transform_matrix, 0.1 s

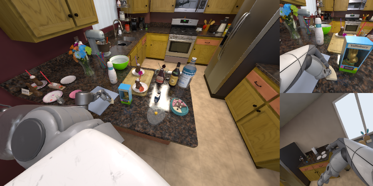R 441 -394 668, 89 20 -42, 27 -95 13, 104, tips 9 -10 133, 25 112 135, 7 113 135, -11 113 131. L 309 589 114, 46 -30 -83, -54 -84 0, 1, tips 16 -37 134, 18 -61 136, 7 -47 74, -11 -44 65. Base. Head 43 45. Camera 110 56 700, 51 48 -71, 69 -73 0
right matrix: 0.370 0.274 0.888 0.441 0.228 -0.953 0.199 -0.394 0.901 0.129 -0.415 0.668; gripper: 0.104; thumb: 0.009 -0.010 0.133; index: 0.025 0.112 0.135; middle: 0.007 0.113 0.135; ring: -0.011 0.113 0.131
left matrix: 0.703 -0.538 0.464 0.309 -0.448 -0.843 -0.299 0.589 0.552 0.002 -0.834 0.114; gripper: 0.001; thumb: 0.016 -0.037 0.134; index: 0.018 -0.061 0.136; middle: 0.007 -0.047 0.074; ring: -0.011 -0.044 0.065
base: 0.000 0.000 0.000
head: 0.758 0.792

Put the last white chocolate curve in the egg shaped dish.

right matrix: 0.371 0.274 0.887 0.442 0.228 -0.953 0.199 -0.393 0.900 0.128 -0.416 0.668
left matrix: 0.641 -0.637 0.428 0.313 -0.526 -0.771 -0.359 0.531 0.559 0.005 -0.829 0.113; gripper: 0.000; thumb: 0.016 -0.042 0.133; index: 0.018 -0.055 0.135; middle: 0.007 -0.047 0.073; ring: -0.011 -0.045 0.065
head: 0.756 0.792
